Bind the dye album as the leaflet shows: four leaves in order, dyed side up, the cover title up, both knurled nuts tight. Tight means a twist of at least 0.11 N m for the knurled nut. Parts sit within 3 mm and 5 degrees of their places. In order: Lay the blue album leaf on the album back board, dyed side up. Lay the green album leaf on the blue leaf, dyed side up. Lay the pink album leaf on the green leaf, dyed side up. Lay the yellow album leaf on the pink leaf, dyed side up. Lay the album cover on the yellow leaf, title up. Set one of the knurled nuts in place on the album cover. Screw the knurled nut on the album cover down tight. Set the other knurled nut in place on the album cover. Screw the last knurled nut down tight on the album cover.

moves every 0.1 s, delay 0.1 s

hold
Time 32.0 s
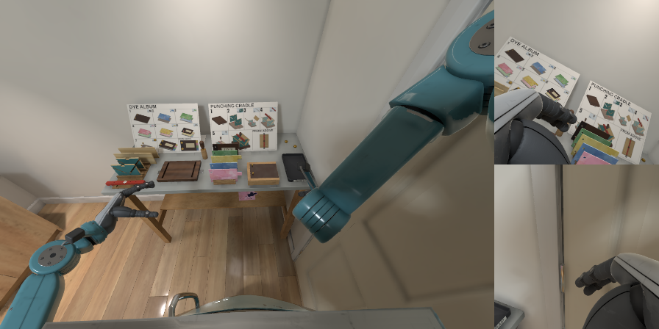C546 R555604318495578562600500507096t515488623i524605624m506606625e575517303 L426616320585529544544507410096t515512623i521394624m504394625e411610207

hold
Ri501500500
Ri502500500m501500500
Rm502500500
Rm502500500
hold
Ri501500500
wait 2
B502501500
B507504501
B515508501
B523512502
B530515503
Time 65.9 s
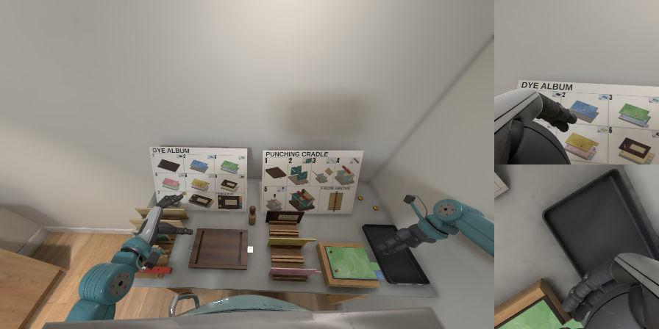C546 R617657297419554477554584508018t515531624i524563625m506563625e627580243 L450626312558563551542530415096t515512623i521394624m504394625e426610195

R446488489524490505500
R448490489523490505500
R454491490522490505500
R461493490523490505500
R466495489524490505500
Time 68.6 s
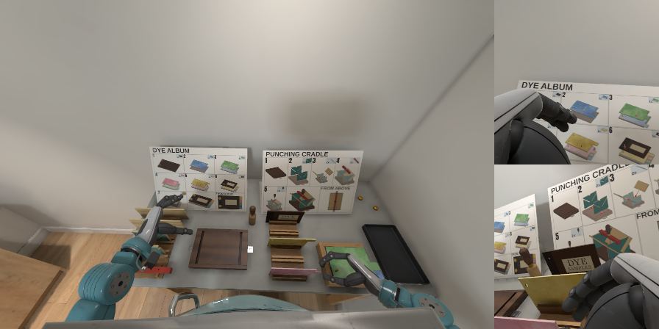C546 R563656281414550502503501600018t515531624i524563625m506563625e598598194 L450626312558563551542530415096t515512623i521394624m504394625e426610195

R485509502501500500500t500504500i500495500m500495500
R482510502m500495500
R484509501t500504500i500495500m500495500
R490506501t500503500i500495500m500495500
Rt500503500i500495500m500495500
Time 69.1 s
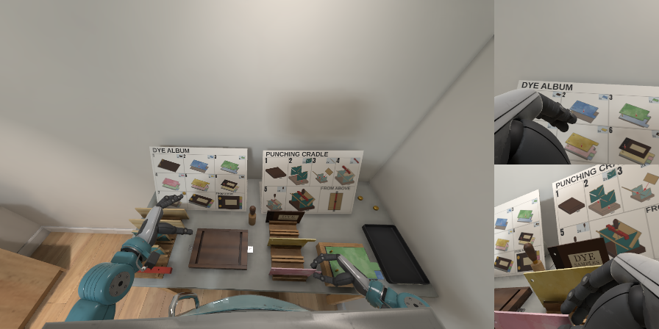C546 R556660281413550503503500600009t516534624i524558625m506558625e594601195 L450626312558563551542530415096t515512623i521394624m504394625e427610195

Rt500503500i500495500m500495500
Rt499503500i500495500m500496500
Rt499504500m500497500
R500499499t500503499i499498499m500498499
R500492499t501511496i498496498m499495497
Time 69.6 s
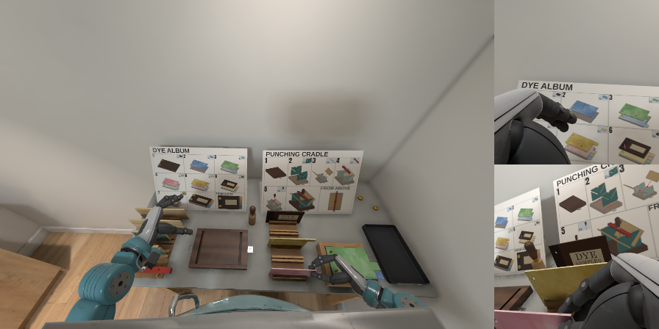C546 R555660281414550503503500600000t515537625i525552626m507552626e593601195 L450626312558563551542530415096t515512623i521394624m504394625e427610195

R500484500t502517493i497493496m499492495
R502478503496500499500t502517493
R506475506490501499500t502517494i498491497m499491496
R510478510482503499500
R513483514475505498500t502516494
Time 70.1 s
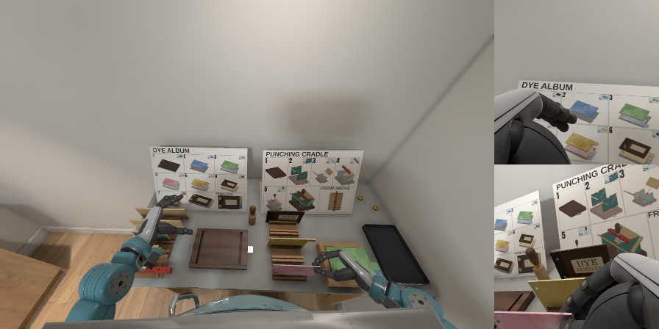C546 R557650283414551498504510599000t515539624i524552626m506551625e606592196 L450626312558563551542530415096t515512623i521394624m504394625e427610195

R515485517470505497500
R518485518468505497500
R523488518468506496500
R527493517468506496500
R532498515470506497500
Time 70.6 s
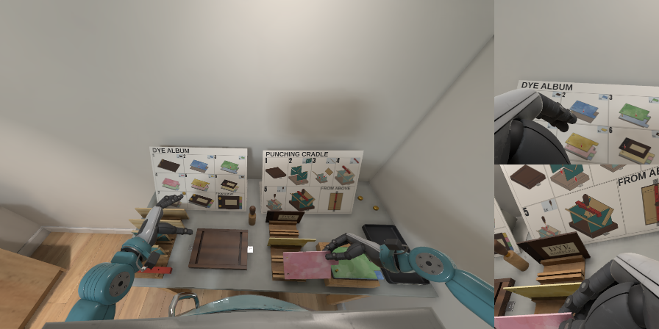C546 R567643291417550477515560579000t515539624i524551626m506551625e627578220 L450626312558563551542530415096t515512623i521394624m504394625e427610195

R538501514472505497500
R545506512473505496500
R551509512474505496500
R554512511474504497500
R553513510474504497500
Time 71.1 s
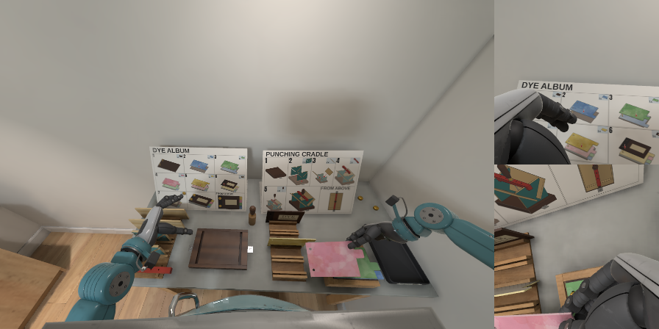C546 R587645297417541463525587542000t515539624i524551626m506551625e629577236 L450626312558563551542530415096t515512623i521394624m504394625e427610195

R545516508476503497500
R535517504479502497500
R519512501487501498500
R506506500495500499500
hold
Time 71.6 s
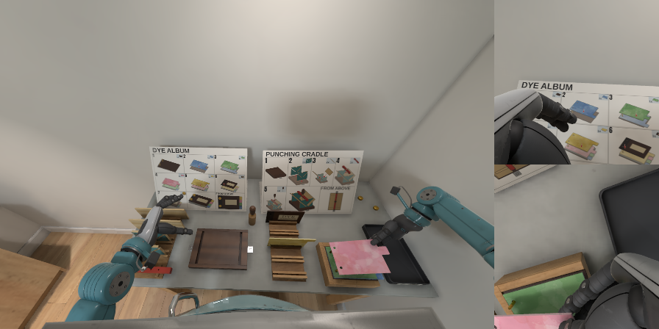C546 R608651300415528455529596504000t515539624i524551626m506551625e620585257 L450626312558563551542530415096t515512623i521394624m504394625e427610195

hold
hold
hold
hold
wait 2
R500505500
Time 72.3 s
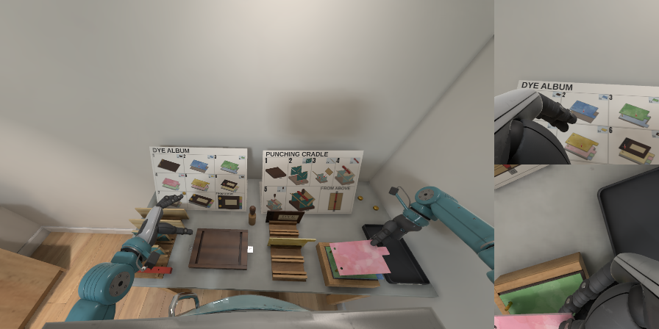C546 R609652300416528454530595503000t515539624i524551626m506551625e620585258 L450626312558563551542530415096t515512623i521394624m504394625e426610195

R502509500501501500500
R502510500
R502510500501501500500
R501510500
R501509500
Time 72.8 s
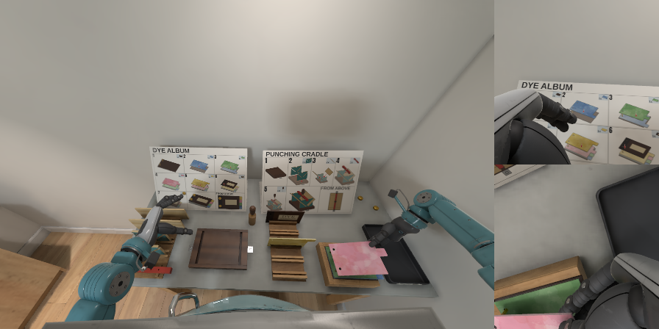C546 R609656300415528456530595504000t515539624i524551626m506551625e618587260 L450626312558563551542530415096t515512623i521394624m504394625e426610195

R500507500
R500506500
R499508499
R499508499
R500505500
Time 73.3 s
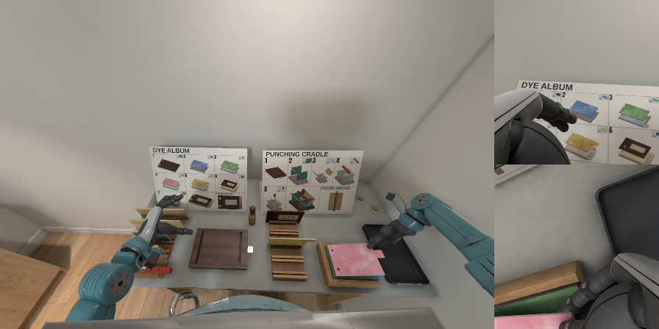C546 R609660300415528456530595504000t515539624i524551626m506551625e615588262 L450626312558563551542530415096t515512623i521394624m504394625e426610195

hold
hold
hold
R499501500499500497500t500509497i499496498m500496498
R499502500498500493500t500499500i500499500m500499500
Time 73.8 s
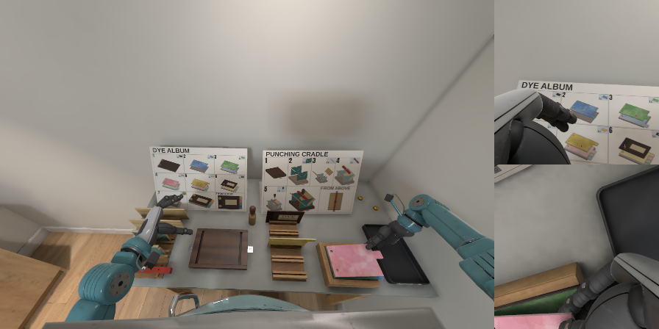C546 R609662300415530456532595504000t515539624i524551626m506551626e615589262 L450626312558563551542530415096t515512623i521394624m504394625e427610195

R499502500498500491500i500501500m500501500
R499502500497499489500t500499500i500502500m500502500
R498502500497499488500t500499500i500503500
R499501500497499488500t500498500i500503500m500502500
R503501500497499491500t500491500i500512501m500511500
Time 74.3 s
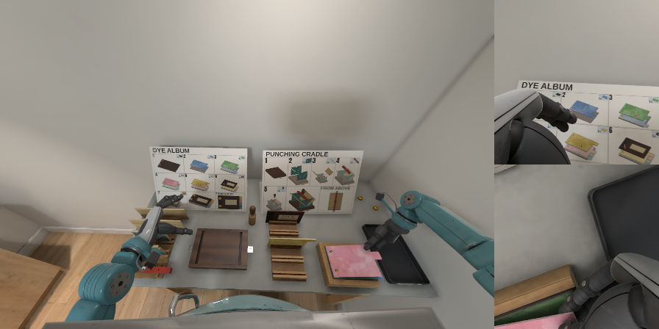C546 R609663299423544453550587500003t515536624i524554626m506554626e617588258 L450626312558563551542530415096t515512623i521394624m504394625e427610195

R509501500498499494500i500510500m500511499
R515500499t500495500i500507499m500507499
R519500499t501500500
R520500499t500501500
R518498499501500500500t500501500
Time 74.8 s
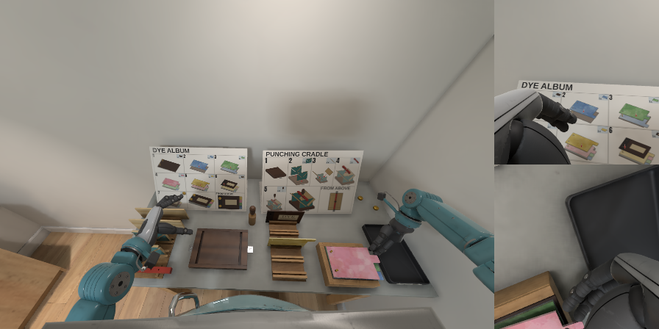C546 R616663299426547452554584499019t515529624i524563625m506564625e617587261 L450626312558563551542530415096t515512623i521394624m504394625e426610195

R510488500505499501500
R500479500510497502500
R487481500515496504500
R476488502519495505500
R470493504522493506500
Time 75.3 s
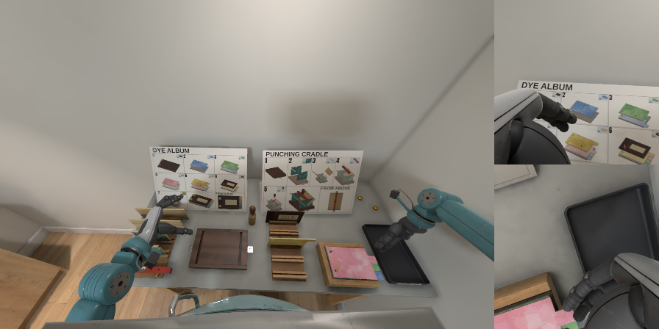C546 R616657299426552457551585516019t515530624i524564625m506564625e623582253 L450626312558563551542530415096t515512623i521394624m504394625e426610195

R468495505524493507500e513485470
R467496504525493508500
R467496504526493508500
R465496504527493508500
R464497504528493508500
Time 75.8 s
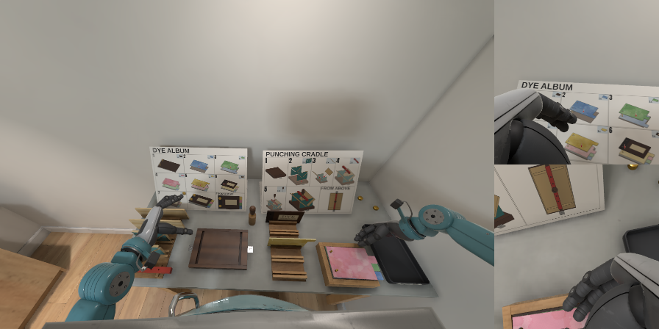C546 R596654302424559473534571562019t515530624i524564625m506564625e630576235 L450626312558563551542530415096t515512623i521394624m504394625e426610195

R464497504528493508500
R467497503527493508500
R470497502525493507500
R474497502523494506500
R476497501523494506500
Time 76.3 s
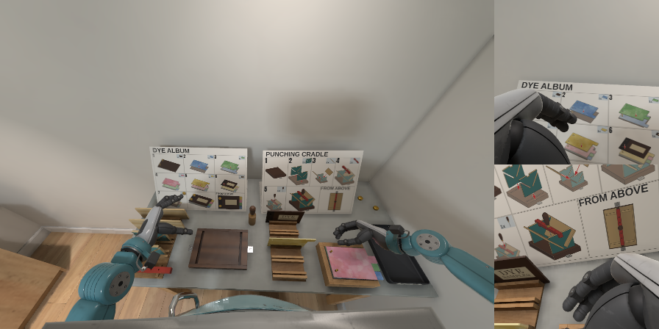C546 R579652304419558491516537592019t515530624i524564625m506564625e623585222 L450626312558563551542530415096t515512623i521394624m504394625e426610195

R476498500523493506500
R476501499521494506500
R476504500518495505500
R477510500513496504500
R479513501508497502500
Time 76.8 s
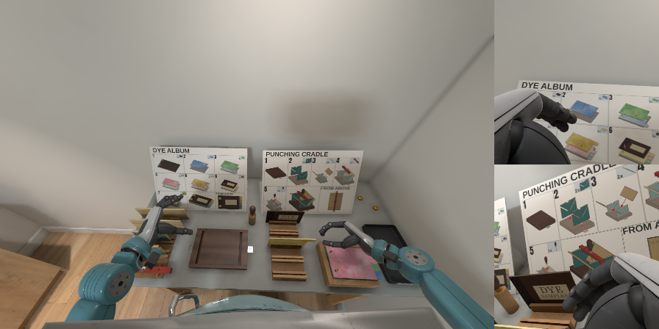C546 R568653305414551501505506600019t515530624i524564625m506564625e610599215 L450626312558563551542530415096t515512623i521394624m504394625e427610195

R487510501504498501500
R495504500
hold
hold
hold
R493504500t500503500i500499500m501498500
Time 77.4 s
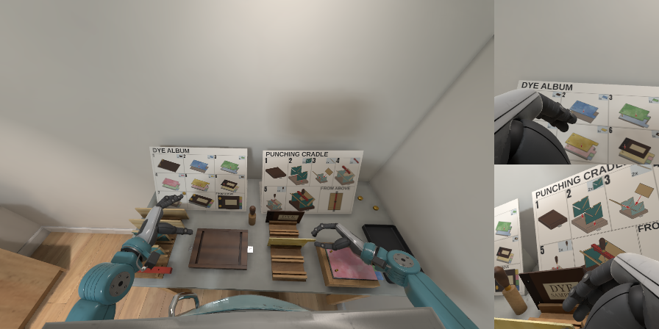C546 R563656305413550502503500600019t515530624i524564625m506564625e603604215 L450626312558563551542530415096t515512623i521394624m504394625e426610195

R486508500t500505500i500496500m501495500
R482510500
R483509500501501500500t500505500i500496500m500495500
R490505501t500504500i500496500m500495500
R497502500500500499500t500504500i500496500m500495500
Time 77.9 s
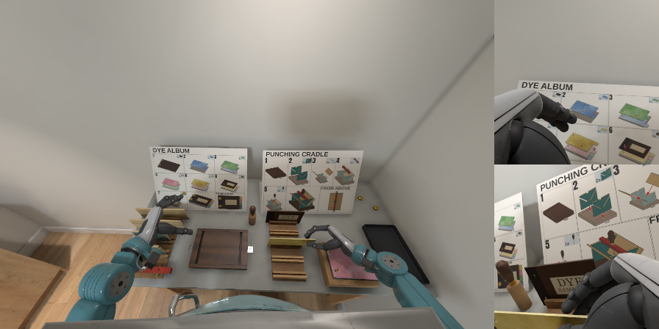C546 R557660305413550503503500600010t515535624i524560625m507559625e599607215 L450626312558563551542530415096t515512623i521394624m504394625e427610195

Rt500504500i500496500m500495500
Rt500504500i500496500m500495500
Rt500505500i500496500m499500499
R500499500t500500499i500496500
R500493500t500505498i499499499m499495498
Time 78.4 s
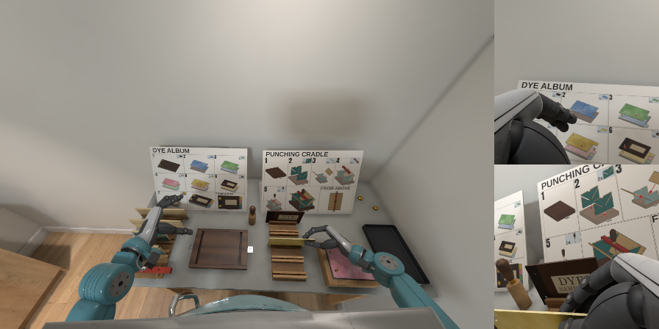C546 R556660305414551503503500600000t515539625i524554625m507555626e599607215 L450626312558563551542530415096t515512623i521394624m504394625e426610195

R500486500t501512496i498496498m500491497
R503478500498500500500t502519493i498493497m499489496
R506475499494501500500t502519492i498493497
R514476499486503499500m499490495
R521480499479504498500t502518493i498493497e548459516
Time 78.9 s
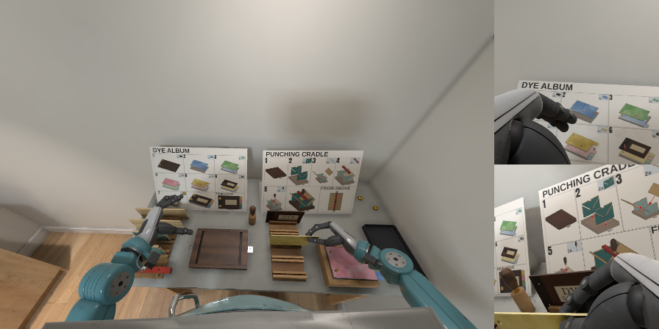C546 R557652305414551501504504600000t515541624i524553625m506553626e606602214 L450626312558563551542530415096t515512623i521394624m504394625e427610195

R526482500475504498500
R527483500473504498500
R528482500473505497500
R529483500472505497500
R531484500470505497500
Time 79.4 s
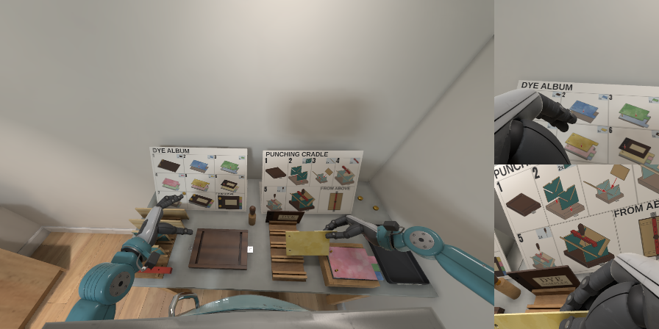C546 R570642304416552485512546588000t515541624i523554625m507553625e628579225 L450626312558563551542530415096t515512623i521394624m504394625e426610195

R533487499470505497500
R533494498471505497500
R532501497473505497500
R531508497476504497500
R530515496479503498500
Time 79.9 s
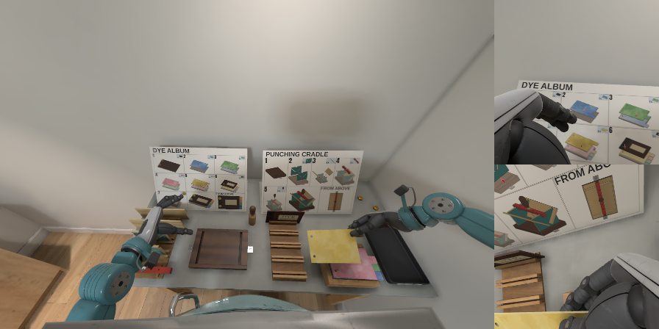C546 R588637302416544467523583551000t516541624i523554625m507553625e632570238 L450626312558563551542530415096t515512623i521394624m504394625e427610195

R533524495478503498500
R536531494476503497500
R532530496478503497500
R524524498483502498500
R513513499490501498500t500517493i498492497m499491496
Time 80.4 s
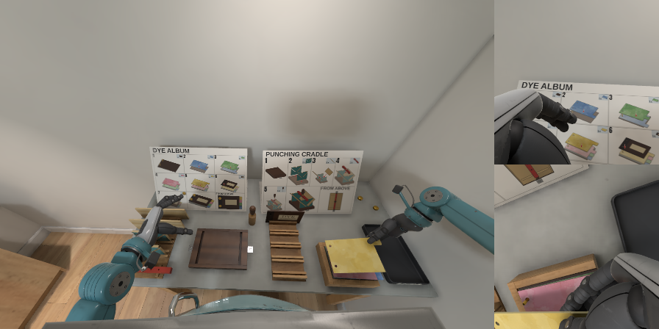C546 R605649300415531457529595512000t516541624i523554625m507553625e624582252 L450626312558563551542530415096t515512623i521394624m504394625e426610195

R504505499
hold
hold
R500505500501499501500
R501509500502499502500
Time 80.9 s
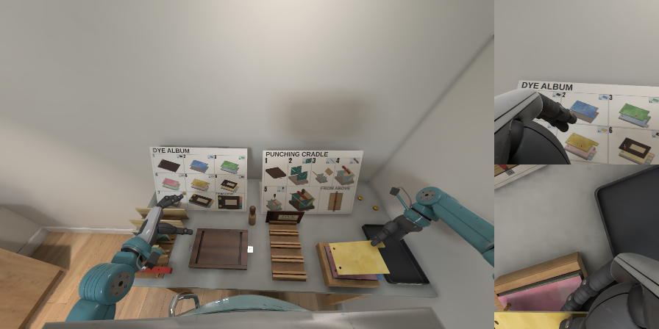C546 R609652299415529455531595503000t515541624i523554625m507553626e621584258 L450626312558563551542530415096t515512623i521394624m504394625e426610195

R501510500503499503500
R502510499503499502500
R501509500502500502500
R501508500501500501500
R500507500
